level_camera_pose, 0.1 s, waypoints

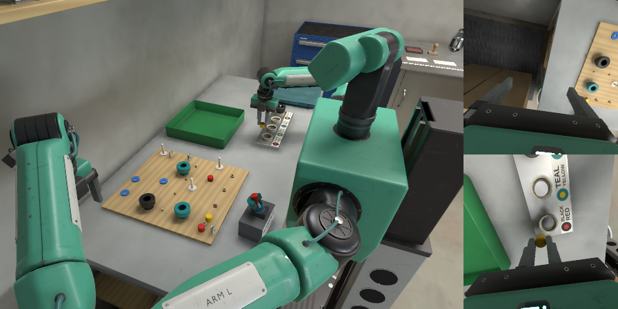R 152 657 1117, 1 100 -1, 91 -1 -40, 22. L -324 488 421, -1 100 0, 35 0 94, 110. Camera 767, 1 60 80, 100 -2 0
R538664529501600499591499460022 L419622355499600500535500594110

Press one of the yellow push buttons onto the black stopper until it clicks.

R544664542501600500591499459010 L419622355500600500535500594110
